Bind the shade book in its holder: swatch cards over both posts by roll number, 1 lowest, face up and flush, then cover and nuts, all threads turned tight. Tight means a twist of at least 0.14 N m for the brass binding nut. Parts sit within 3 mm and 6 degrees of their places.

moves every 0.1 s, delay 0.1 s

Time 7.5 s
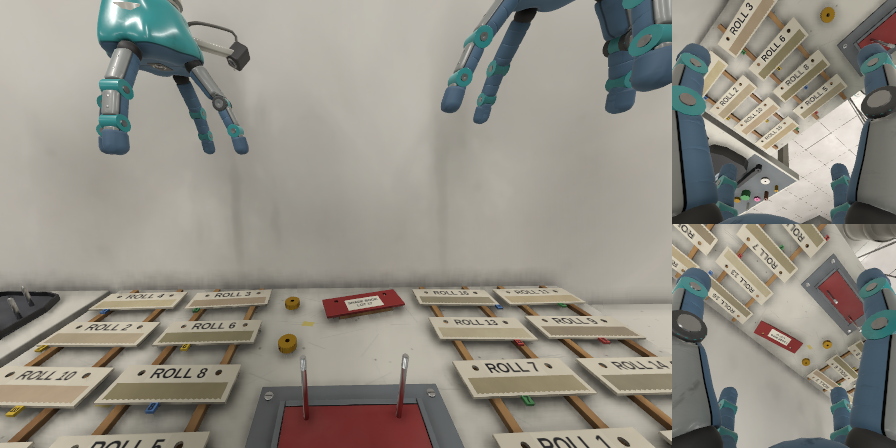C518 R542489303499600500400499498126t500427623i572500623m500572623r428500623e604424267 L454497316500600500600500501126t500573623i573500623m500427623r427500623e392460283 E499518

B500500500
E488511
E462536
E432563
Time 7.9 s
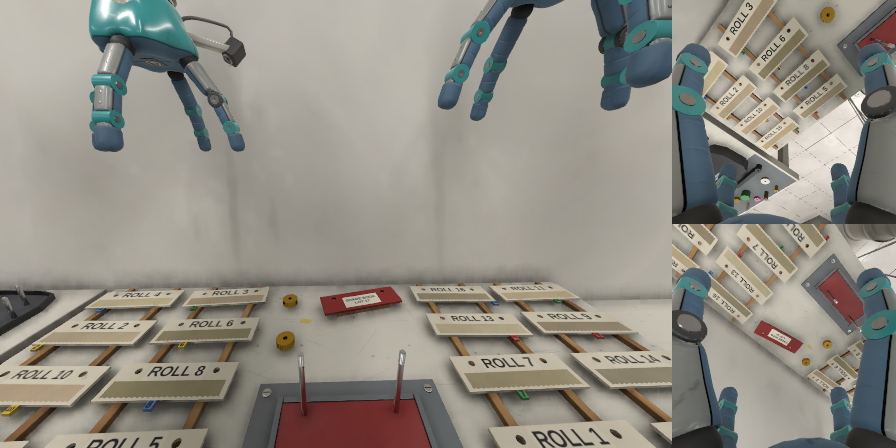C519 R540488304499600500400499496126t500427623i572500623m500572623r428500623e604423270 L452497315500600500600500504126t500573623i573500623m500427623r427500623e391460280 E497519

E414579
E419575
E444552
hold
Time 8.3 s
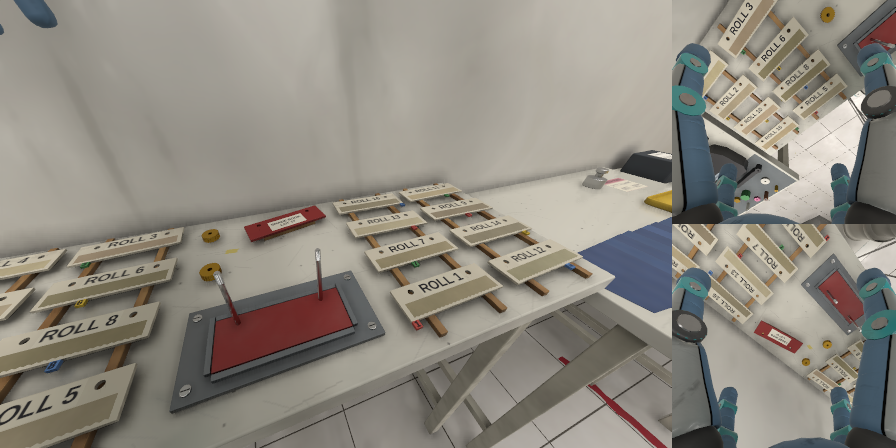C537 R513481314499600500407499463126t500427623i572500623m500572623r428500623e583416303 L426490296500600500593500536126t500573623i573500623m500427623r427500623e379453243 E478537

hold
hold
hold
hold
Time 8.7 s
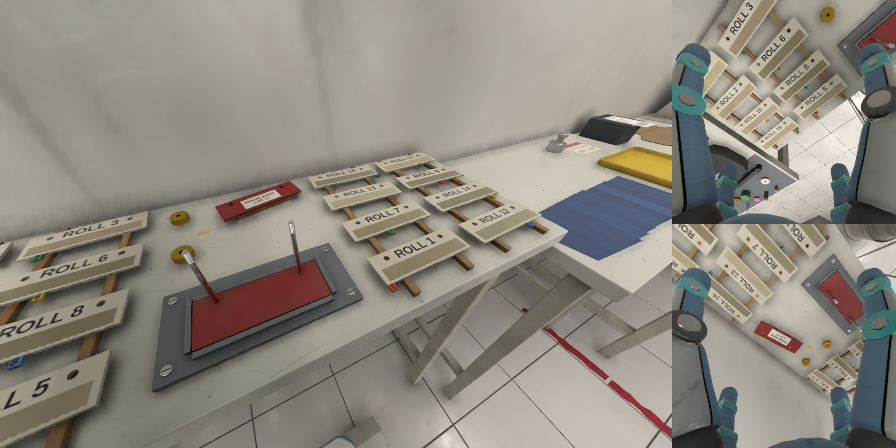C541 R507480316499600500410499457126t500427623i572500623m500572623r428500623e578415309 L421488292500600500591500542126t500573623i573500623m500427623r427500623e378451236 E474540

hold
E502500
E515500
E542500
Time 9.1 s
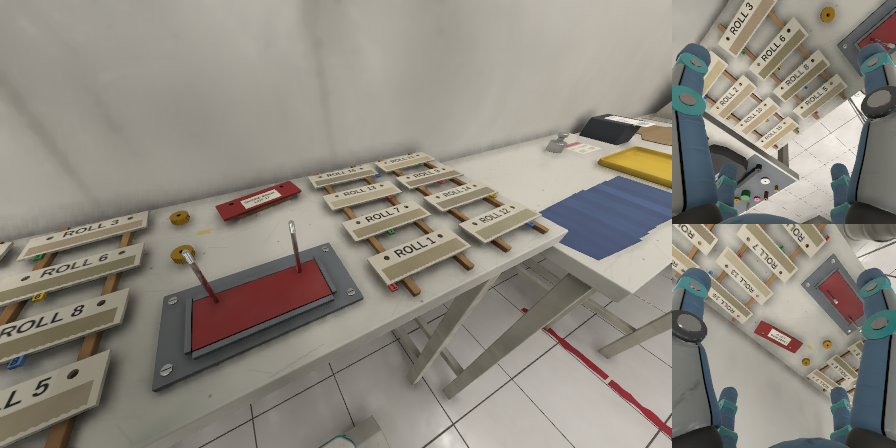C541 R507480316499600500409499458126t500427623i572500623m500572623r428500623e579415309 L422488292500600500591500542126t500573623i573500623m500427623r427500623e378451236 E475540

E576500
E607500
E627500
E631500
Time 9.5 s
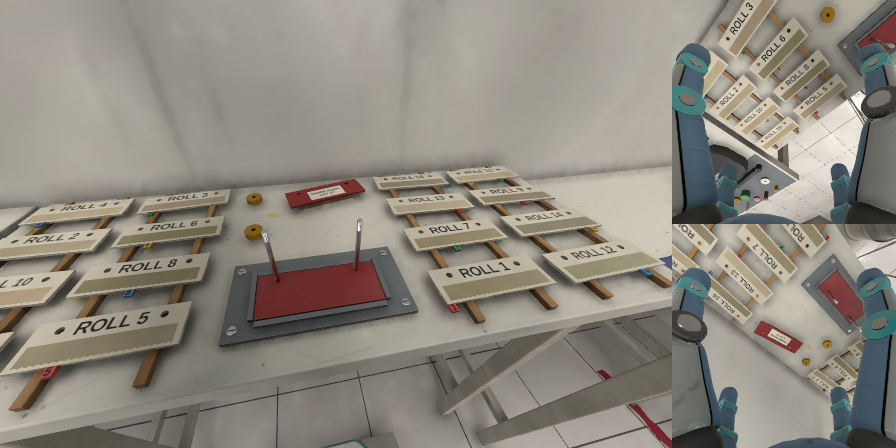C541 R536480308499600500401499490126t500427623i572500623m500572623r428500623e601415278 L447488314500600500600500510126t500573623i573500623m500427623r427500623e388451275 E494540

E620500
E595500
E560500
hold
